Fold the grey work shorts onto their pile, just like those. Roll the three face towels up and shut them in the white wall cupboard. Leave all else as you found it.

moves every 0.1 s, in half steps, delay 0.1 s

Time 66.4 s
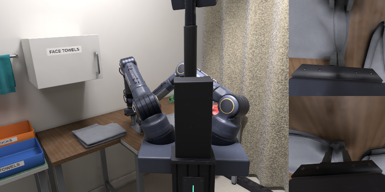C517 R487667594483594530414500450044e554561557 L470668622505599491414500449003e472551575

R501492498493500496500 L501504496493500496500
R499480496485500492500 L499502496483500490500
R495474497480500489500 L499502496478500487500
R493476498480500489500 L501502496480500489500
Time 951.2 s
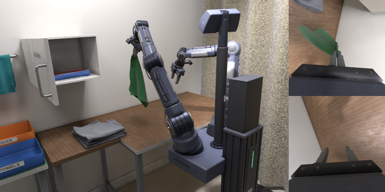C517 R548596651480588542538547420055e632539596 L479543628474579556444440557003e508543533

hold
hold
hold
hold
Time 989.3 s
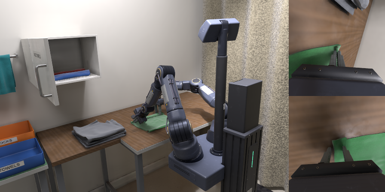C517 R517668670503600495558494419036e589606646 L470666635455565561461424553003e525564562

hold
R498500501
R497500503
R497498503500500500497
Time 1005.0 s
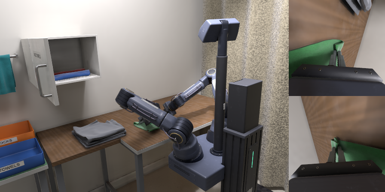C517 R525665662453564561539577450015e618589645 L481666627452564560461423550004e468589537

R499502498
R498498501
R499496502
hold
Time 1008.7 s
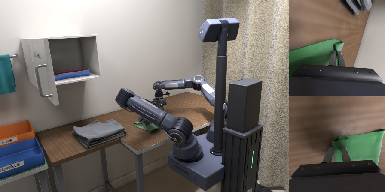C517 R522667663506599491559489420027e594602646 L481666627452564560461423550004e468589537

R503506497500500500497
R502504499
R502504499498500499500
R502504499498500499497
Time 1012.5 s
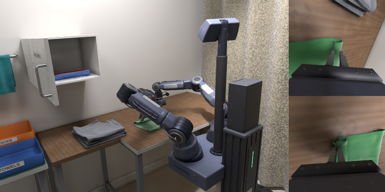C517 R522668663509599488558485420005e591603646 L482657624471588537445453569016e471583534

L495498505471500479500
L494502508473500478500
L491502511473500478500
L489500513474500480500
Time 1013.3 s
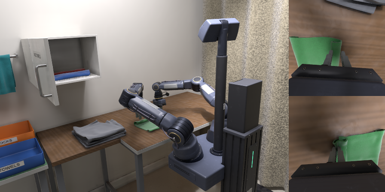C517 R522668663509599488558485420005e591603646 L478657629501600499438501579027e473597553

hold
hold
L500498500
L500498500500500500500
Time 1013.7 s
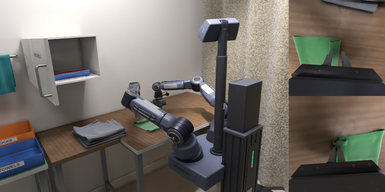C517 R522668663509599488558485420005e591603646 L478657630505600495438507578027e473598555

hold
hold
L500510500498502501500
L501520502496502499500
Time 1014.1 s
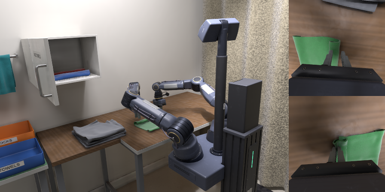C517 R522668663509599488558485420005e591603646 L477658631505600495438507578027e473598555

L501526502495502497500
L502524499
L501524498
L501524498
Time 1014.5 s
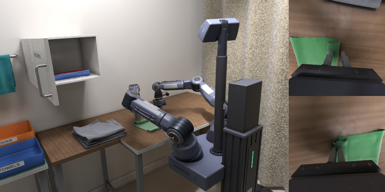C517 R522668664509599488558485420005e591603646 L477663631506599492440510579027e473601557

L501526498
L503524495
L501514498
L501504498500500500497
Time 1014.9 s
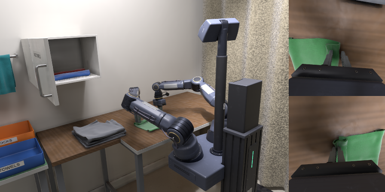C517 R522668663509599488558485420005e591603646 L478668631506600492440510579027e473603557

L501502498498500499500
hold
L501502498498500499500
L499502498497500497497
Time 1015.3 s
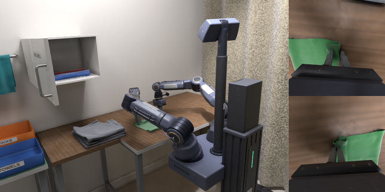C517 R522668664509599488558485420005e591603646 L478668630507599491440511579024e473603558

L500502500497500497500
L500502500498500499497
hold
L501502498500500500497
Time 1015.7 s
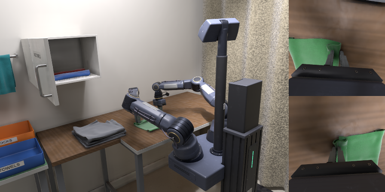C517 R522668663509599488558485420005e591603646 L478668631509599489440514579019e473604559

L501500498500500500500
L502500499500500500497
hold
L499502498500500500497
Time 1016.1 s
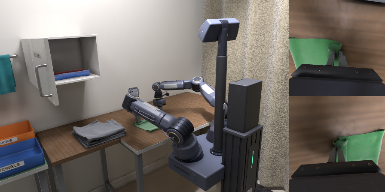C517 R522668663509599488558485420005e591603646 L478668631509599488440515579014e474604559

hold
L499502498500500500497
hold
L502502499501500502497
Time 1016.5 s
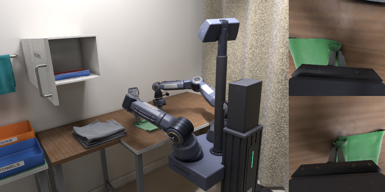C517 R522668664509599488558485420005e591603646 L478668631509599488440515579008e474604559

hold
hold
R500498500510500508500 L500496500510502506500
R499492502521498515500 L499490502520502513500e483484467
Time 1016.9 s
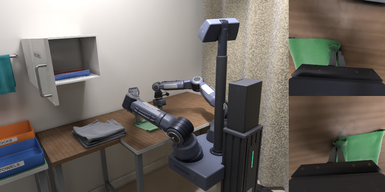C517 R522668664509599488558486420005e593602646 L478668631508599489440514579005e473603558

R499488504526498520500 L497488503526502518507
R497488505526500520500 L495488505528502519500
R498488507526500520500 L493488506526502518500
R497488505526500518500e537478498 L495488505526502518500
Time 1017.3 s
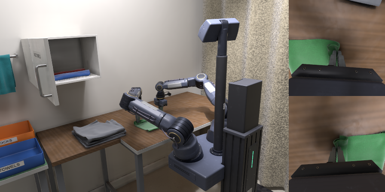C517 R521666665495600506559508420004e602595646 L477666632495600506441492580005e470597550

R499490504526500518500 L497490503526500518500
R499490502526500518500 L499488502526500518500
R501490502526500518500 L498488501526500518500
R500490500526500520500 L500488500526500520500
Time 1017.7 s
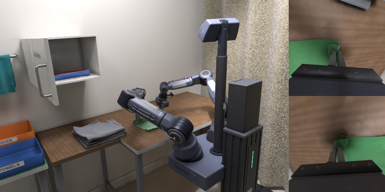C517 R521664666483596524557530423004e608590645 L476664633483596524444471577005e469591543

R502490499526500520500 L500490500526500520500
R502490499526500520500 L502492499526500518500e500484475
R502490499526500518500 L501492498526500518500
R501492498526500518500 L501490498526500518500
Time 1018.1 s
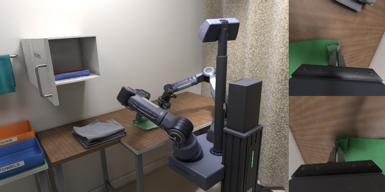C517 R521662666470586541551551431004e613584642 L476662633471587540449450570005e470587538

R503492495526500518500 L503492497526500520500
R505494495526500518500e508496498 L503494495526500518500
R507496494526500518500 L506496492526500518500
R508496492526500520500 L508496490526500518500
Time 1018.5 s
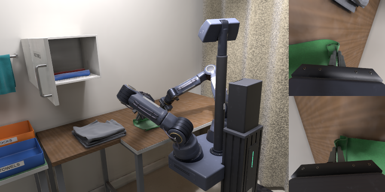C517 R522661665459573555543568441004e615582641 L476661632460573555457432559005e471584535

R509496489526500518500 L509496487526500520500
R511498487524500518500 L509498487526500518500
R510502485516500512500 L511502487517500510500
R510506485505500505500 L512506484
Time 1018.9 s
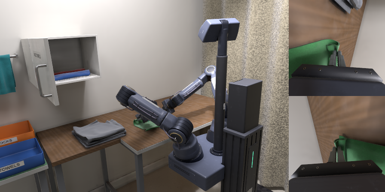C517 R523661663451557566534582454004e615585642 L478661630452557567466418546005e469587535

R512510484498500499500 L514510482498498499500
R514514484492500494500 L514514482493500496500
R516518481489500491500 L514516482488500493500e500502500
R514516482489500491500 L512516482487500491500
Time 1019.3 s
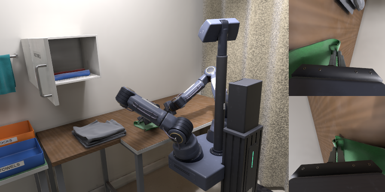C517 R526663660452559564535580452004e615584642 L481663627453559565465419548005e469587535

R509510487492500494500 L509510487490500494500
R503504495495500497500
hold
hold
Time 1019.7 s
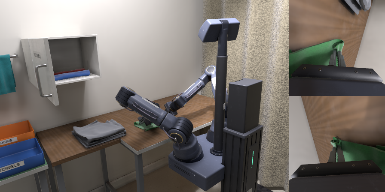C517 R527665658454564562538577448004e616583642 L482665625455564562462423552005e469587535

R502500499500500500512
hold
hold
hold
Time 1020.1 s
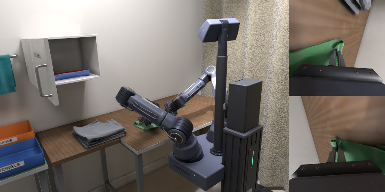C517 R527665658454564562538577449015e616583641 L482665625455564562462423552005e469586535

R501504498 L502500499
R500500500
R499498502
R499498502
hold
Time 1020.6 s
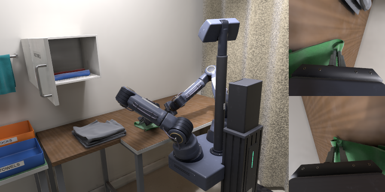C517 R527664659454564562538577449016e616583641 L482665625455564562462423552005e469587535

hold
R501498498498500499500
R509494487492500494500
R517488477484500488500
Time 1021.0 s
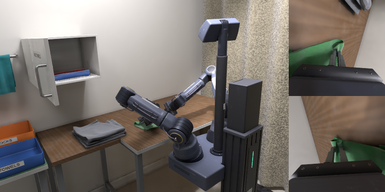C517 R527664658455565561539576447016e616581640 L482665625455564562462423552005e469587535

R517482477479500483500
R509478487476500482500
R501476498472500481500
R498472501472500481500
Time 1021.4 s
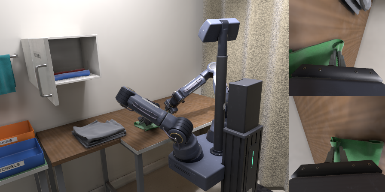C517 R530661655464579550547562437016e618575635 L482665625455564562462423552005e469587535

R496474501472500481500
R494480502471500479512e488522518
R494492502470500479500
R495500504470500479500
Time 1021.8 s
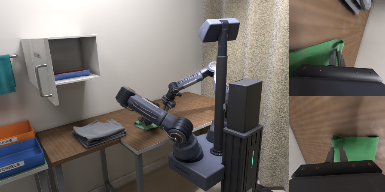C517 R529656656476591533554541426016e616578638 L482665625455564562462423552005e469587535

R493502506471500479500
R492502508471500479500
R492502510472500481500
R491500513474500480500
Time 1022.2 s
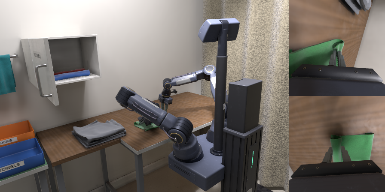C517 R527657657490599512559516421028e608585642 L482665625455564562462423552005e469587535

R490500515473500478500
R489502513474500480500
R494502508482500488500
hold
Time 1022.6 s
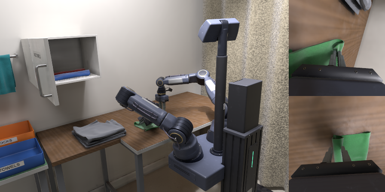C517 R525657660505600493559492420028e597593644 L482665625455564562462423552005e469587535

hold
hold
R500508500499500498500
R498520501497500497500
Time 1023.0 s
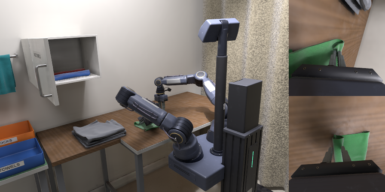C517 R525657660505600492559490420028e596593644 L482665625455564562462423552005e469587535

R500526500496500495500
R502526499497502497500
R501524498
R501524498
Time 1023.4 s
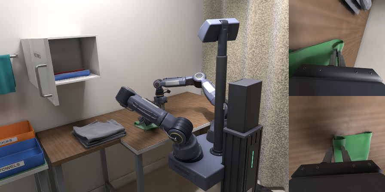C517 R524663661508599490558487420028e594596644 L482665625455564562462423552005e469587535

R501524498
R503522497
R503514497
R503506497500500500497
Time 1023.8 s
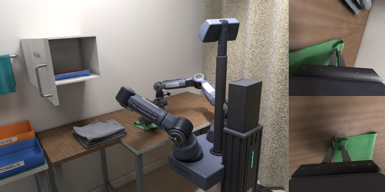C517 R524667660508599490558487420028e595598645 L482665625455564562462423552005e469587535

hold
R501502498498500499500
hold
R500502500498500499497
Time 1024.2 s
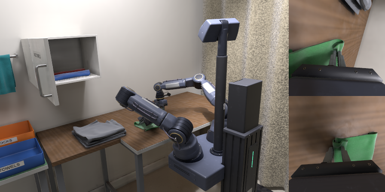C517 R525667660509599489558486420026e594598645 L482665625455564562462423552005e469587535

R502502499498500499500
R502502499498500499497
hold
R501502498499500498497
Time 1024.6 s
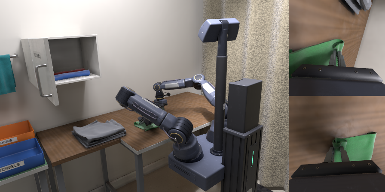C517 R525667660510599487558484420022e593599645 L482665625455564562462423552005e469587535

Re497510503
R499502498500500500497
hold
R500500500501500502497
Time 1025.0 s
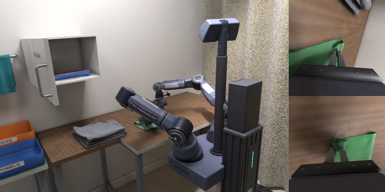C517 R525667660510599486558483420018e593600645 L482665625455564562462423552005e469587535

hold
R502502499500500500497
hold
R501502498500500500497
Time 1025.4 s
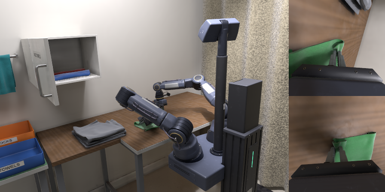C517 R524667660510599486558483420015e593600645 L482665625455564562462423552005e469587535

L499498498500500500512
R501502498500500500497
hold
R501502498500500500497
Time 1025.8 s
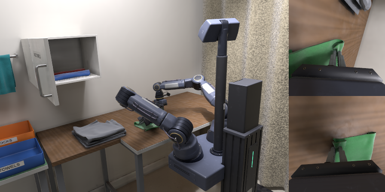C517 R524667660510599486558483420013e593600645 L482665625455564562462423552006e469587534

L502500499
R501502498500498500497
L502498499
L500494500
